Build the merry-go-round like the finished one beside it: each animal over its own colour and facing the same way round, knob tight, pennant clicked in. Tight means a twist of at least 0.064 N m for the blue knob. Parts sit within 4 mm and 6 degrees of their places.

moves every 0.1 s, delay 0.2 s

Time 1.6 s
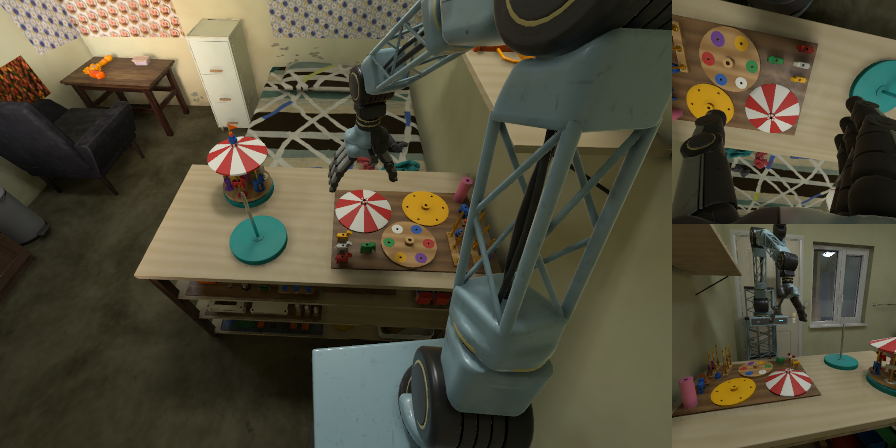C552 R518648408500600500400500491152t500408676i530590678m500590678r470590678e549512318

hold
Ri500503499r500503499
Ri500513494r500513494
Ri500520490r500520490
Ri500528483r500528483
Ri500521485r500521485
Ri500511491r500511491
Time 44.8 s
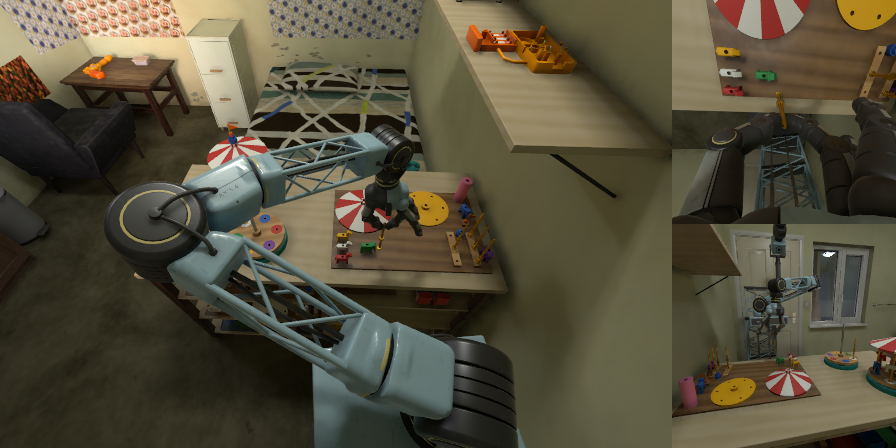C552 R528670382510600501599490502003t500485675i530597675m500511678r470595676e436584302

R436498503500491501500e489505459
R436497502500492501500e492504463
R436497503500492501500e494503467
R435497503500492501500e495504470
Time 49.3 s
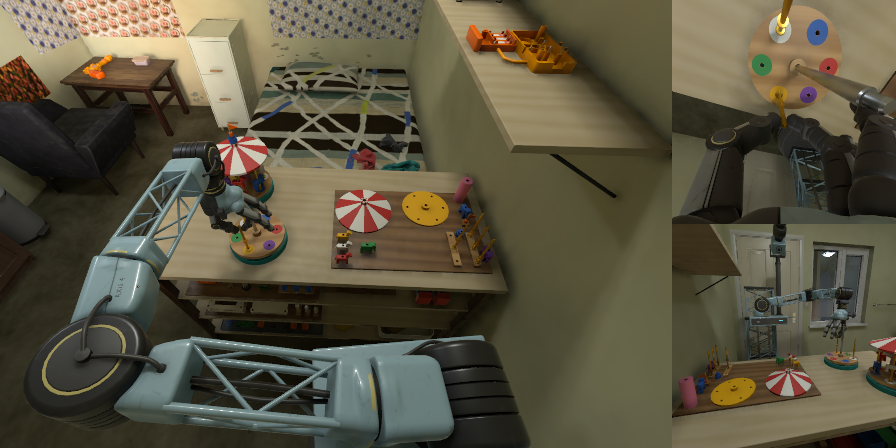C552 R424681386509600503596491527006t500484675i530595676m500513678r470595677e426603270

Rt500495500i500510495m500506500r500510495
R500498500i500517491r500517491
R500490500i500517490r500519489e500499500
R501480500i500516489r500516489
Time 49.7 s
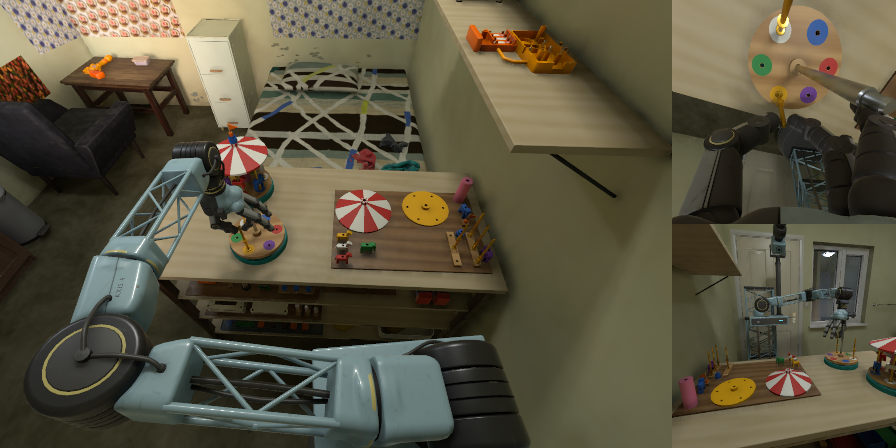C552 R424681386509600503596491527013t500480676i530599674m500517678r470599674e426603270

R508473500i500514489r500512490
R517470500i500511492r500510492
R533476501i500507495r500507494e504485501
R548484502e503489503
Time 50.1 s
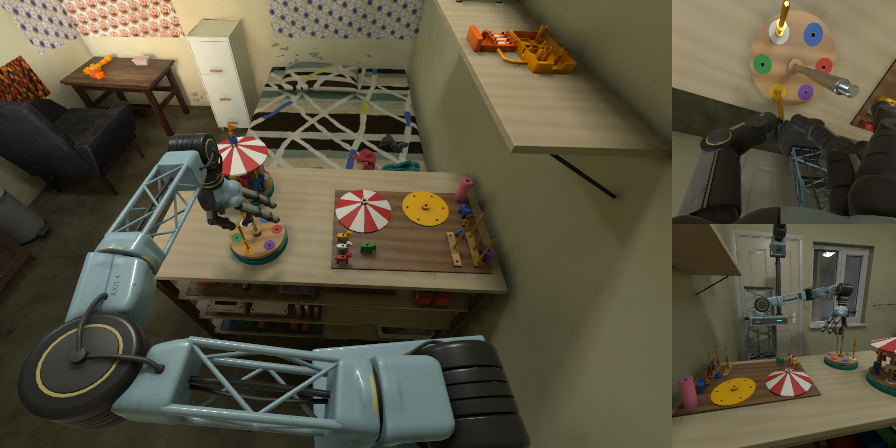C552 R426673386509600503596491527017t500479676i530619661m500519678r470619662e427597269

R559492502e503490506
R563496502e503490509
R565501502e503492512
R564503502i500500499e503493515
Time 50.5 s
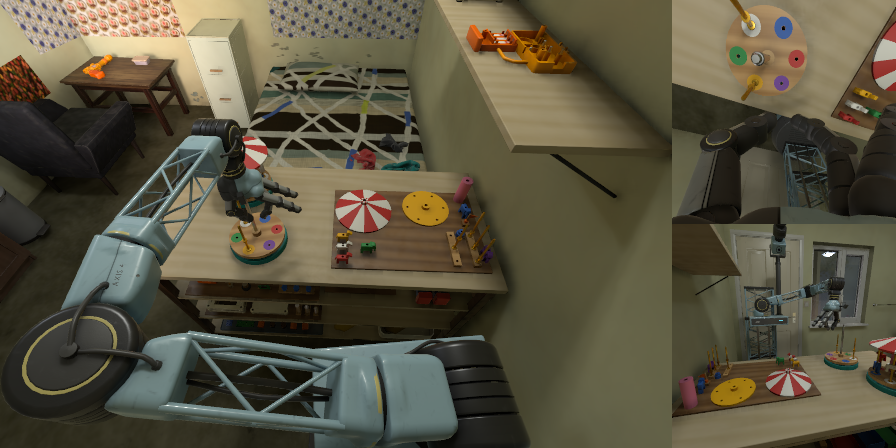C552 R446666387508600503596492527017t500478676i530624657m500519678r470624657e428592271

R564503502500502499500e504492519
R564503502500503499500i500502498e504494523
R565503502500505499500i500503497e505496528
R564503502500507499500i500503497e506497531
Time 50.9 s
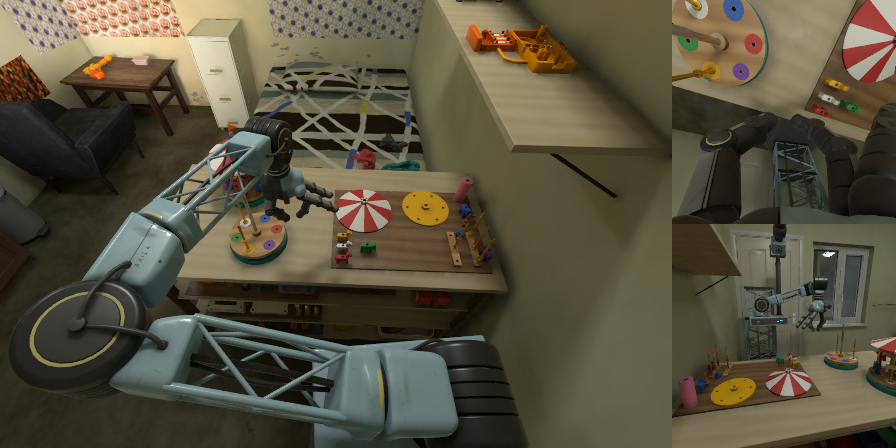C552 R474667388508600503596492525017t500478676i530621661m500519678r470624657e430588279

R564502502500509499500i500505496e508496535
R564502502500509499500i500503497e509497538
R564503503500509499500e511498541
R564503503500509499500i500504496e514498544
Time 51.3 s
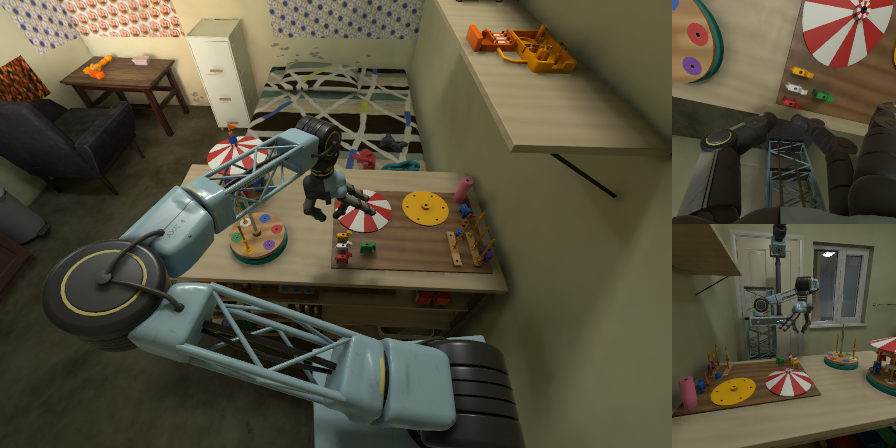C552 R501668389508600501599492515017t500478676i530621660m500519678r470624657e434586294

R564503502500509499500e517499546
R565502502500509499500i500505496e520498547
R564502502500508499500i500505496e524498549
R564503502500508499500e527498550
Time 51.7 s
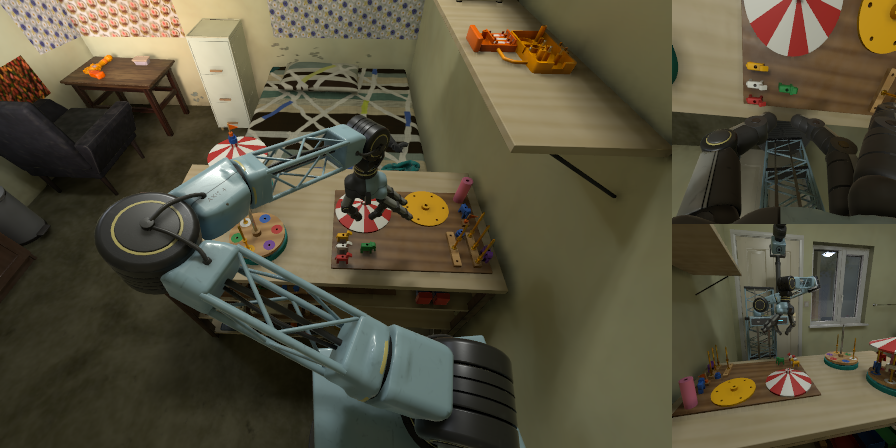C552 R528670390508600500600492502017t500478676i530621660m500519678r470624657e441584314

R564503502500506499500i500501499e531498550
R564503502500503499500i500501499e535497549
R564502501e538497547
R564502501500501499500e541497546
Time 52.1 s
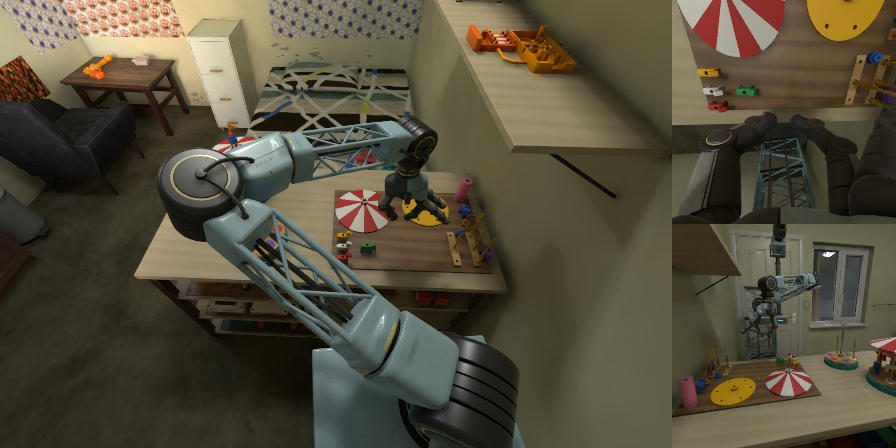C552 R556671391508600499599492492017t500478676i530624658m500519678r470624657e455582336

R564502502e544498544
R562503502e545499541
R557504501e543500536
R550503501e540501530
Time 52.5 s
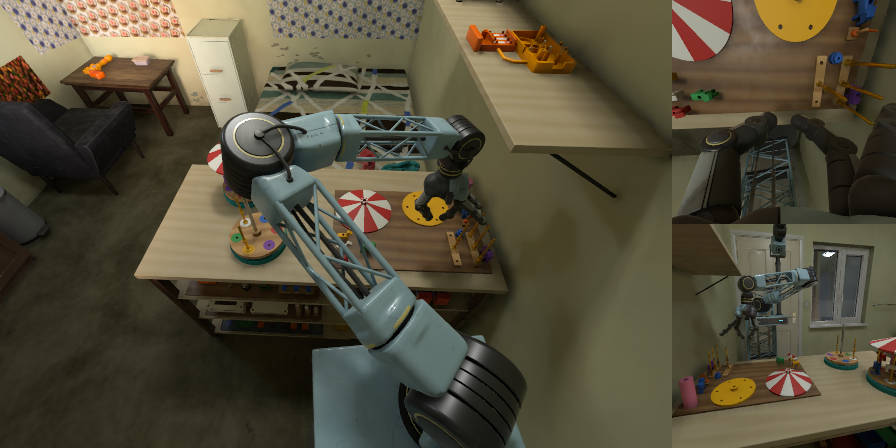C552 R583672392508600499599492492017t500478676i530623658m500519678r470624657e474581356

R539506501e532503523
R529509501e523505517
R516510501e513505510
R506508500e504505504
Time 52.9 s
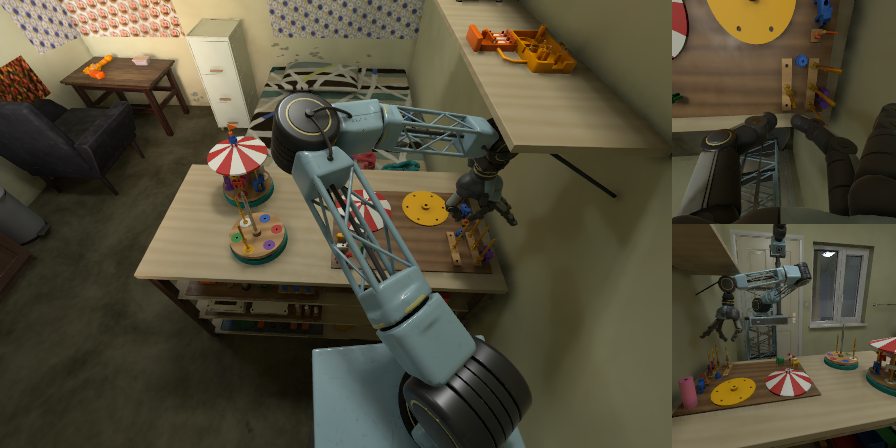C552 R602675393508600499599492492017t500478676i530623658m500519678r470624657e489582367

R500505500e499504501
R499503500
hold
hold
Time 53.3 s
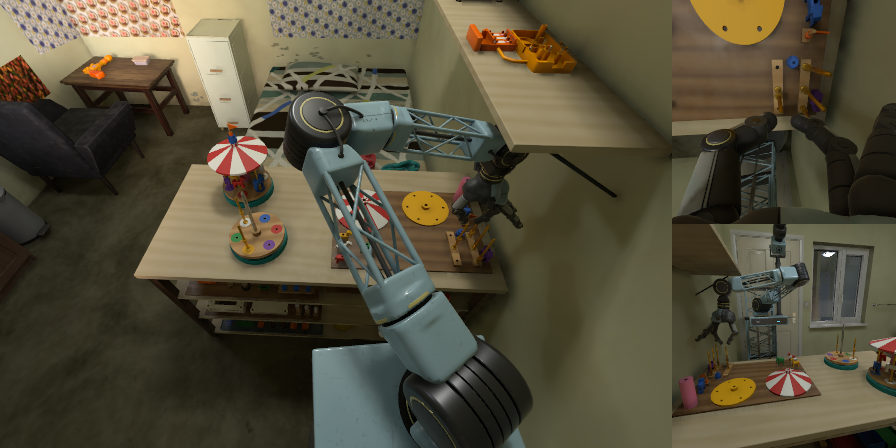C552 R606677393508600499599491491017t500478676i530623658m500519678r470624657e490583368

hold
hold
R500508500
R500515500
R500518500501500500500e501509504
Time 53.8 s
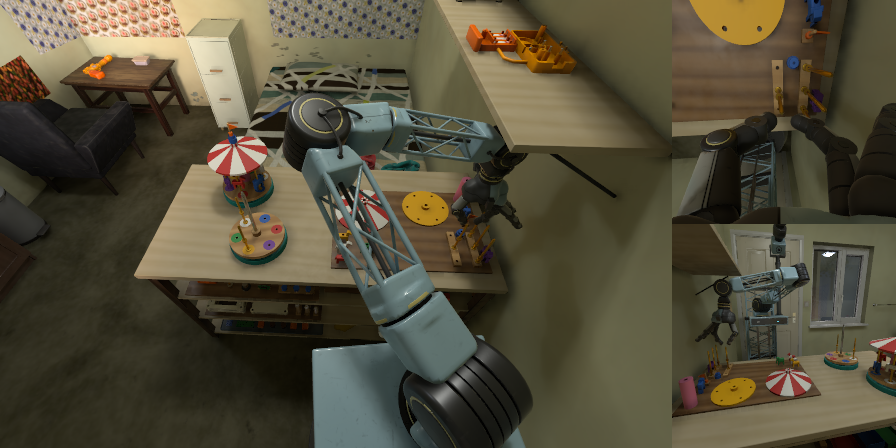C552 R605678393509600499599491491017t500478676i530623658m500519678r470624657e490584368

R500516500t500501500m500498500e500510504
R500512500t500504500m500495500
R500507500
R500503499t500504500m500495500
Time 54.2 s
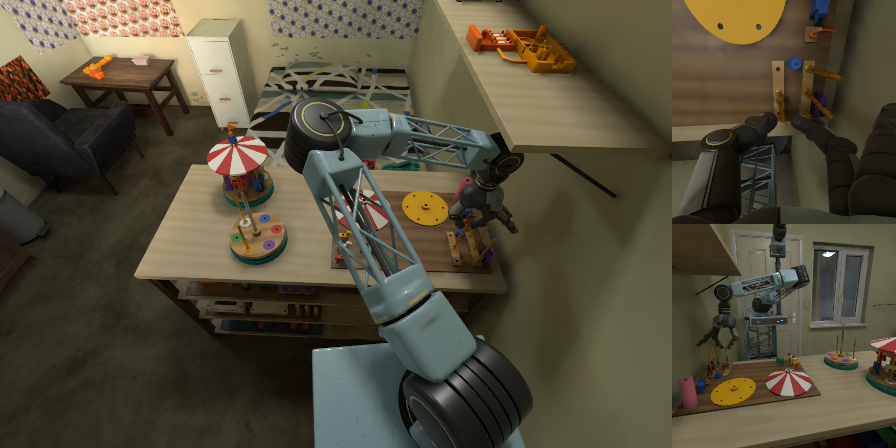C552 R605685393509600500599491491016t500479676i530623658m500519678r470624657e490587370

Rt500504500m500495500
Rt500504500m500495500
Rt500504500m500495500
R500494500t500501500i500501499m500497499
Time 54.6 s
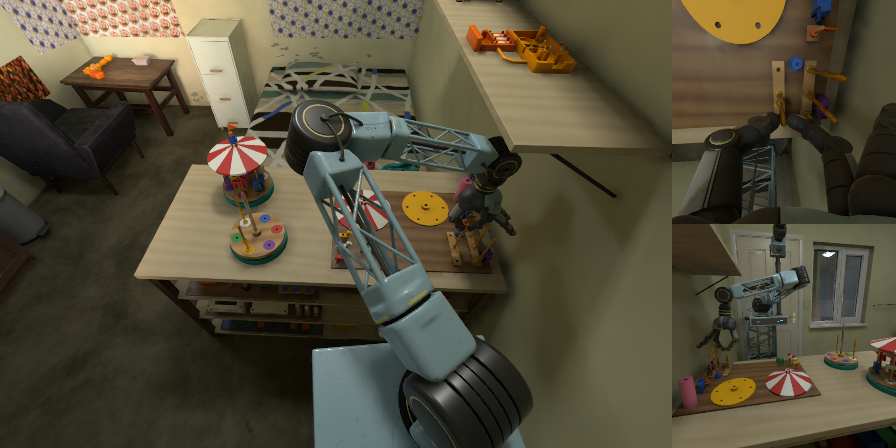C552 R605686393509600500599491491006t500483676i530623658m500513678r470624657e490588370

R500487500t500504498i500499501m500492496r500496503
R496480500t500507497i500495504m500488494r500493506
R490476501t500508496i500491507m500488494r500492506e489491490
R473475503t500509497i500491507m500487495r500492506e475491481
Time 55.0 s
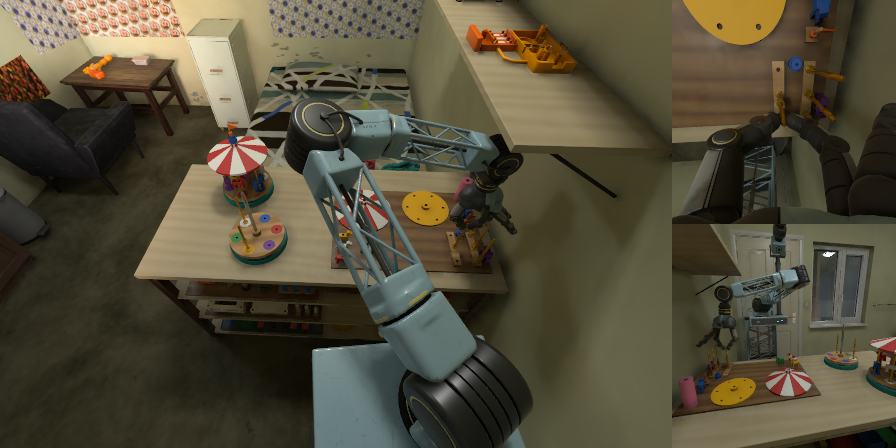C552 R605683393509600500599491491003t500484676i530622659m500511678r470622659e490584368

R457478504i500492506r500492506e464492472
R445483505t500508497i500492505r500492505e456495466
R440490506i500492505r500492505e454500463
R438495507i500492505r500492505e456502461
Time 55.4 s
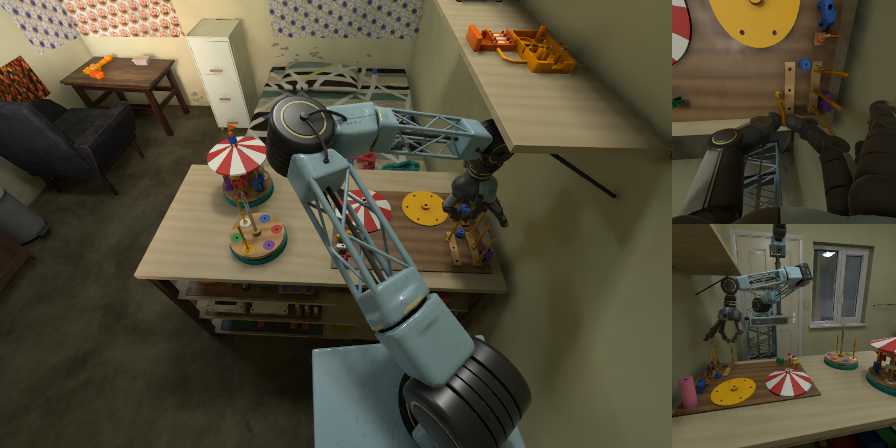C552 R592673394509600500599491491002t500485676i530612667m500511678r470613666e475581357

R437497506499499501500i500492505r500492504e459503460
R437497506499493501500r500492504e462501458
R438497507500487501500r500493504e465499457
R438497506500480500500e470496456
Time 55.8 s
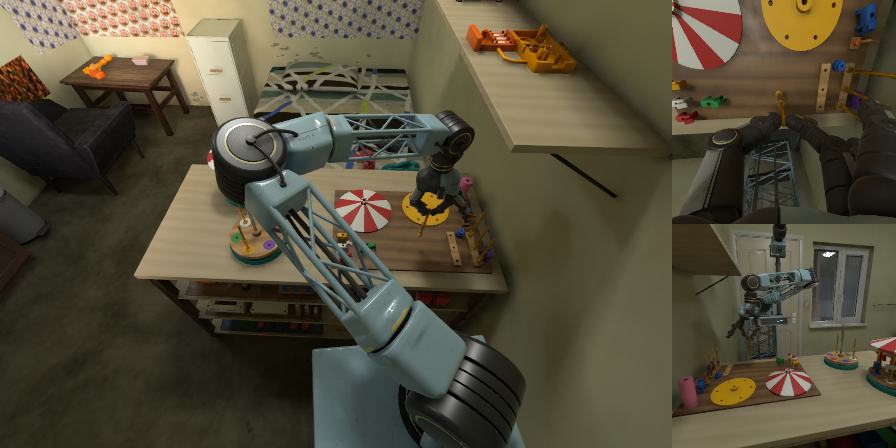C552 R565670397509600500599491493002t500485676i530602673m500511678r470602672e457582339

R438497506500475500500r500496503e475491455
R437497506500472501500e479490456
R437496506500472501500e482491458
R437497506500472501500e485491460
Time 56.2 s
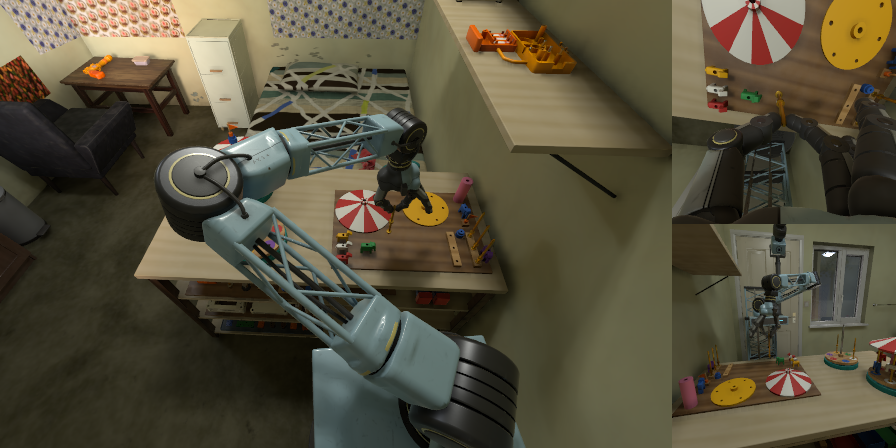C552 R538669399509600503597490524002t500485676i530600675m500511678r470597675e445580320

R437497506500472500500e488491462
R438497506500472500500e491492466
R438496506500473501500e493493470
R438497506500479501500e493497474
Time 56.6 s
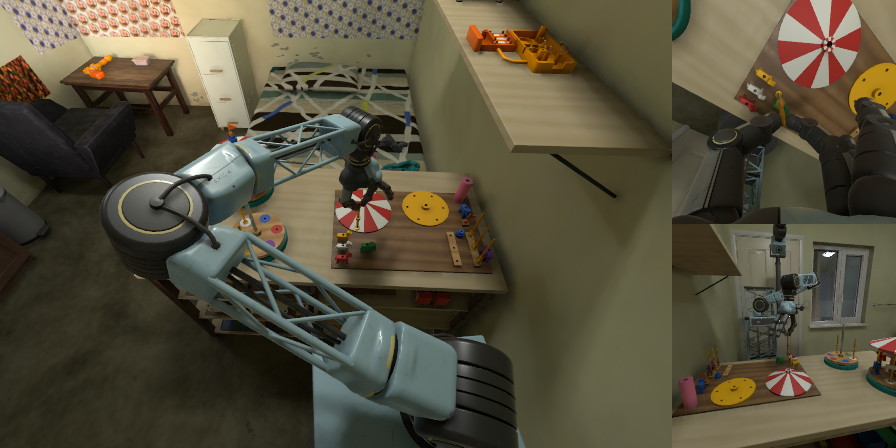C552 R511668402508600506578490562002t500485676i530600675m500511678r470596676e440577303

R438497506500485501500e493501477
R438497506500492501500e492505479
R438497506e492508483
R438498507e493510487
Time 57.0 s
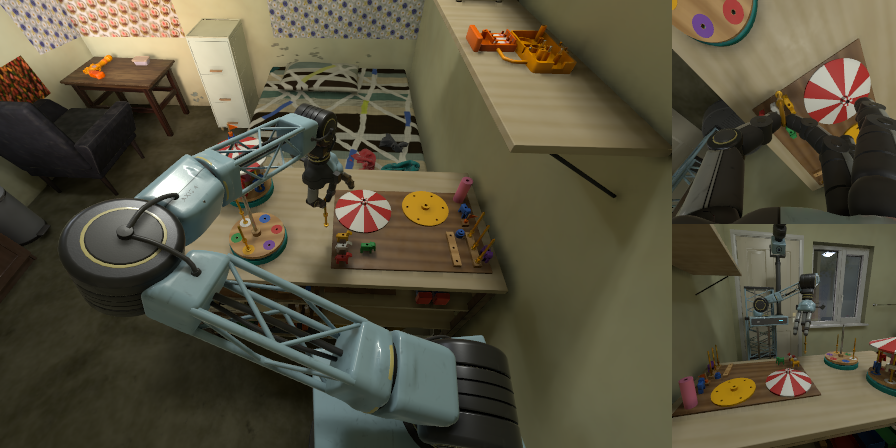C552 R484667404506600507557491581002t500485676i530600675m500511678r470596676e436578293

R440501507e493513491
R446506506e494513495
R454511504e494514497
R469517503
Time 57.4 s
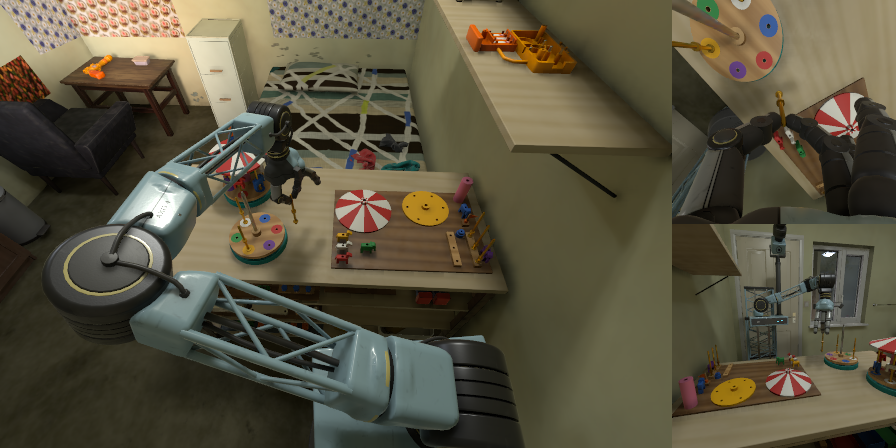C552 R458667406506600507557491582002t500485676i530600675m500511678r470596676e433584289

R481519503
R492515502
R498509501
R501505499
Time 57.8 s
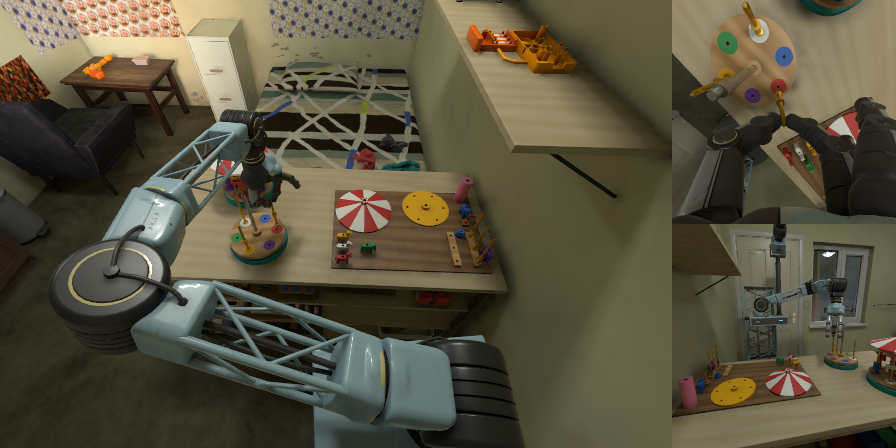C552 R445674408505600507557491582002t500485676i530600675m500511678r470596676e432589289

R501503500
hold
hold
hold
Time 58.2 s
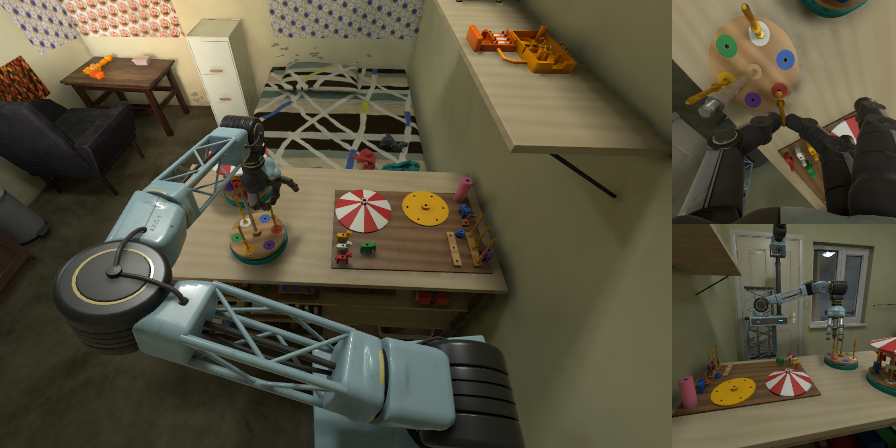C552 R445676408505600507557491582002t500485676i530600675m500511678r470596676e431589289

hold
hold
hold
hold
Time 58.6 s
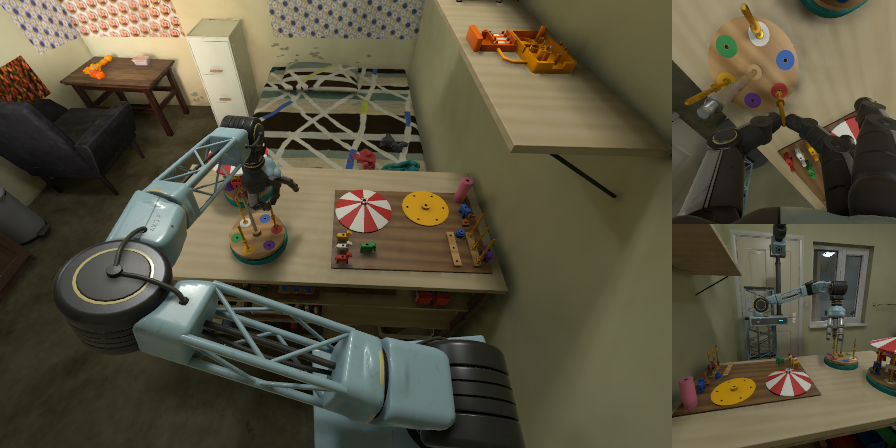C552 R445676408505600508557491582002t500485676i530600675m500511678r470596676e431589289

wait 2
R500501501
R500503501
R500503501
R501503501
R501503501
R500505501
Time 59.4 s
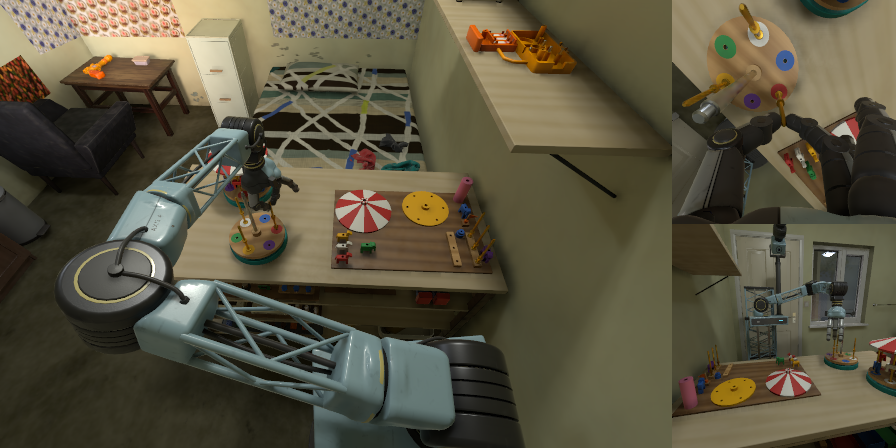C552 R445677408505600508557491582002t500485676i530600675m500511678r470596676e431590290

R500505500e498506500
R500504500
hold
hold
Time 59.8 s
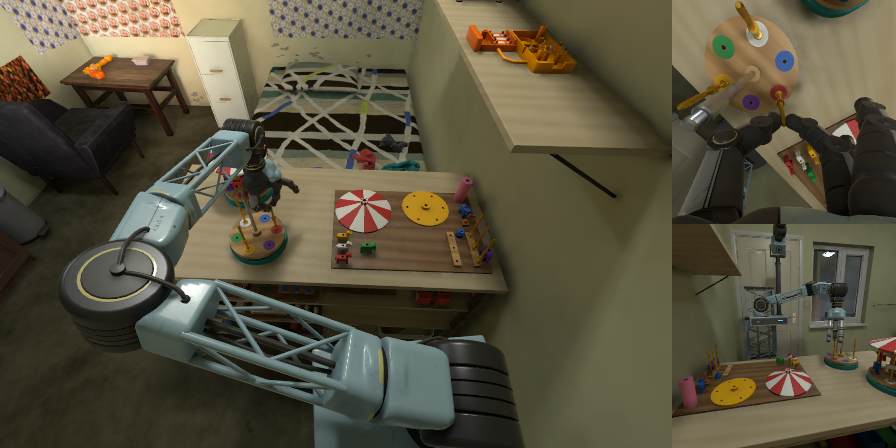C552 R445679408505600508557491582002t500485676i530600675m500511678r470596676e431592290

hold
R501503499
R501505500t500506497m500491496r500499500
R500504500500499500500t500502499m500497499
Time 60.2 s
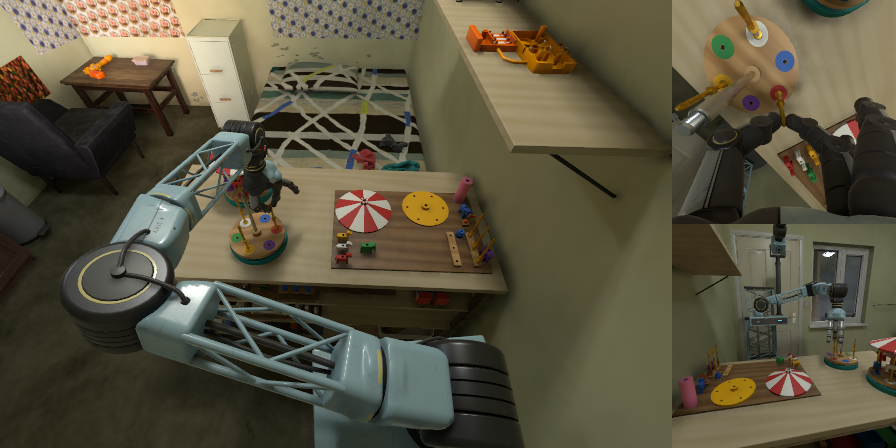C552 R445680408505600508557491582002t500485676i530600675m500511678r470596676e431592290

Rt500499500m500501500r500501500
Rr500501500
Rt500499500
Rt500499500m500501500
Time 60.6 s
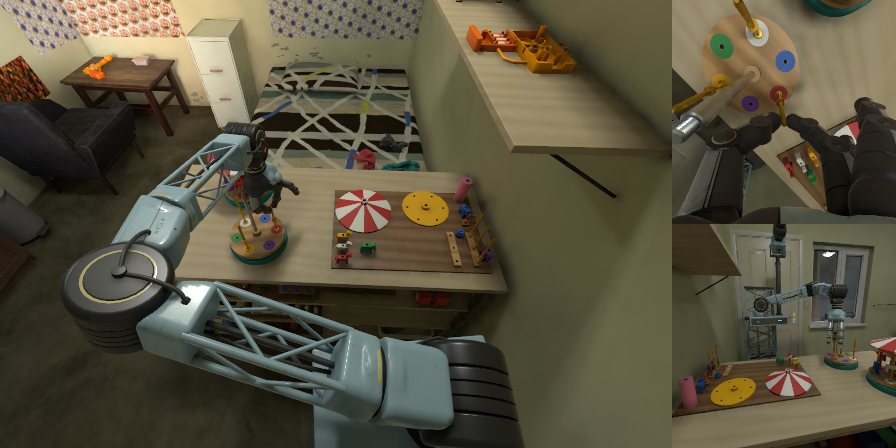C552 R445681408505600508557491582006t500484676i530600675m500513678r470596676e431592290

Rt500497500m500503500
Rt500493500i500508495m500508500r500509495
Rt500494500i500514491m500506500r500516491
Rt500497500i500518487r500520487
Ri500514490r500516489
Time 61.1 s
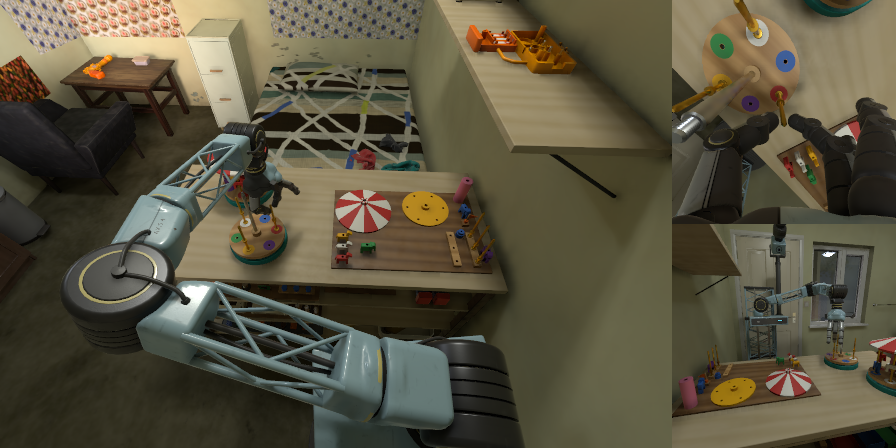C552 R445681408505600508557491582016t500478676i530606671m500518678r470603672e431592290

R500492500t500501500i500511491r500513490
R501481500i500507494r500509493
R506473500e504487499
R514471500i500503498e504487498
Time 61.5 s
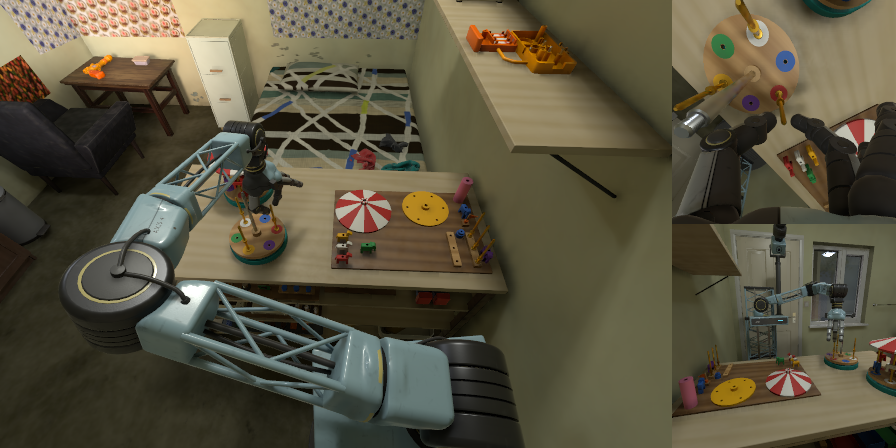C552 R445677408505600508556491582018t500478676i530622659m500519679r470622660e431590290

R530476499r500501499e506484501
R546482499e507484506
R557490500e508485510
R561496500e509486515
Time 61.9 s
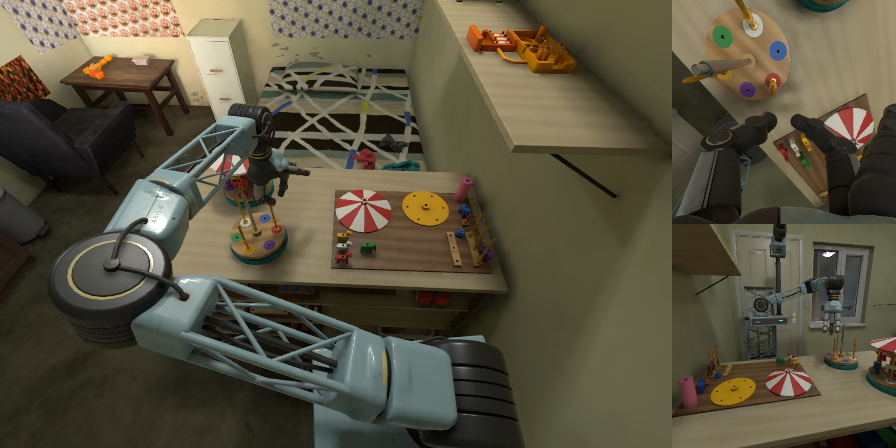C552 R457667408504600508556491582018t500478676i530625657m500519679r470624657e434583290

R563500499e509489518
R564502499500500499500e509490519
R563503499500499498500e510492522
R562503499499499497500e511494526
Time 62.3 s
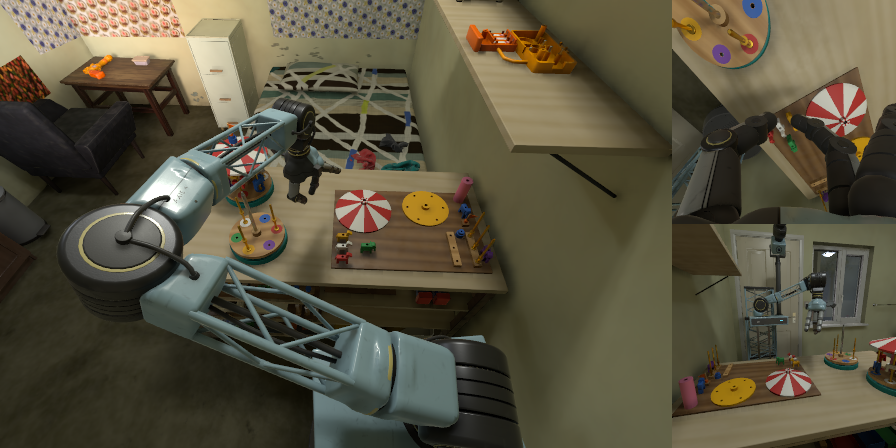C552 R484666408504600508556491582018t500478676i530625657m500519679r470624657e438577297

R563502500497498496500e512497530
R563503500496497495500e512500531
R562503500496496494500e512503531
R561502499497496493500e513503531
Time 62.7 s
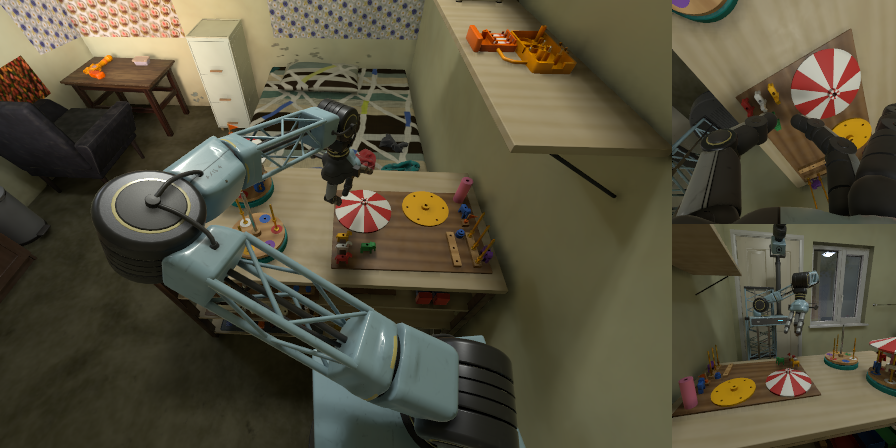C552 R510668408508600505553492584018t500478676i530625657m500519679r470624657e443575310

R562502499497496493500e513504531
R562503499496496493500e515506533
R562503500496496493500e516507533
R562503500497496493500e518507533
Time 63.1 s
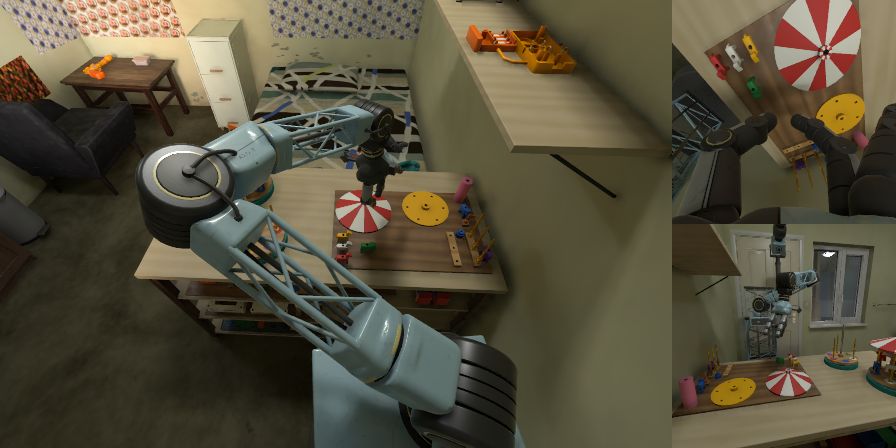C552 R537669408517599500547492588018t500478676i530625657m500519679r470624657e450576324

R562503499497496493500e520505532
R562503499498497493500e522507533
R562502500498498495500e525505534
R562502500499498497500e531501535
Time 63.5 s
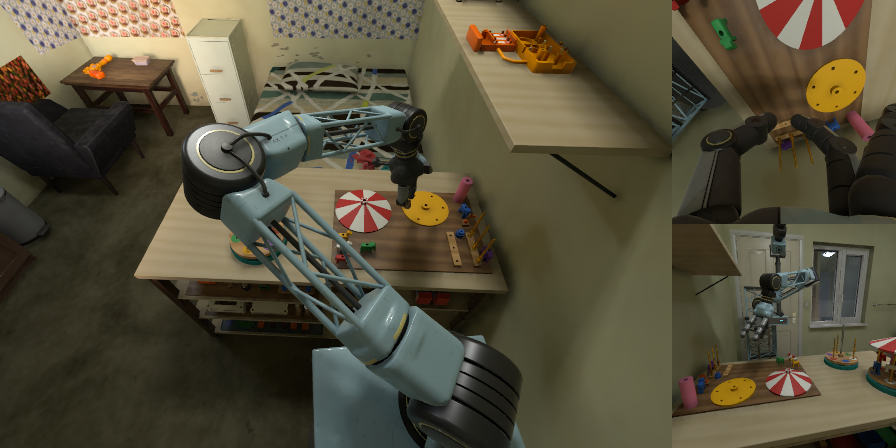C552 R564670408526597497541492591017t500478676i530625657m500519679r470624657e459578339

R563502500500499498500e536498535
R563502498e539497534
R562502499e542497533
R561502499e544498531
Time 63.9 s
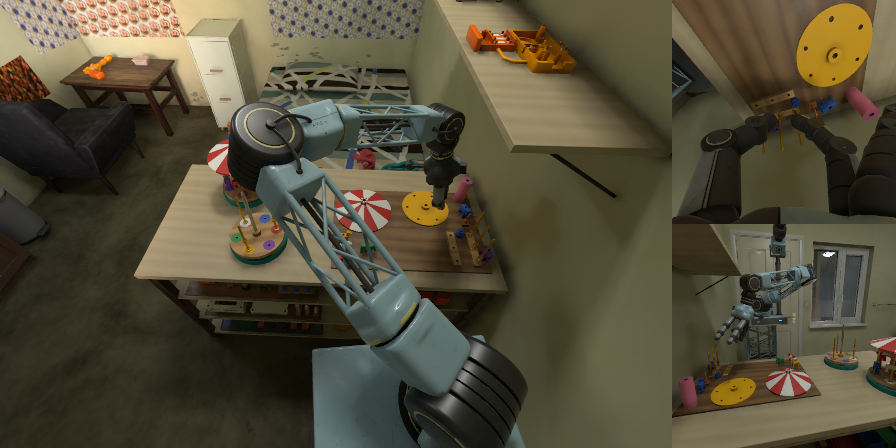C552 R591671408528596496540492591017t500478676i530625657m500519679r470624657e474578354

R556503499e542498527
R549504499e537500523
R538506500e530503518
R528509499e522505514
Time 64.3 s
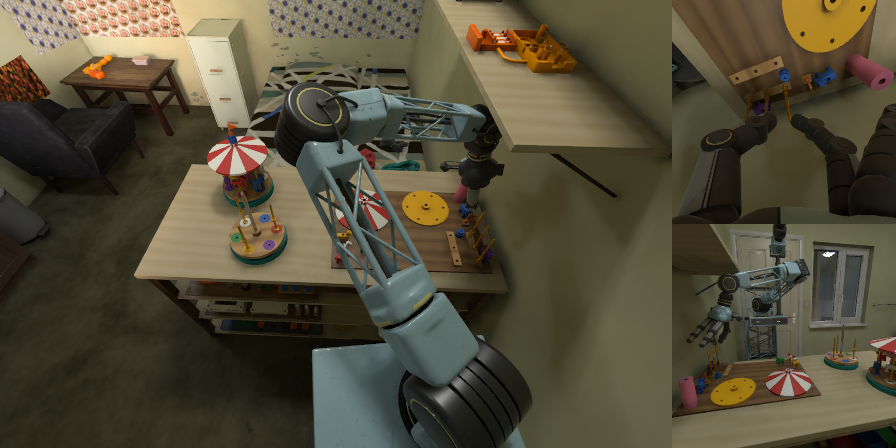C552 R614673408528596496540492591017t500478676i530625657m500519679r470624657e492577367

R516509499
R507508500
R501505500
R500503500
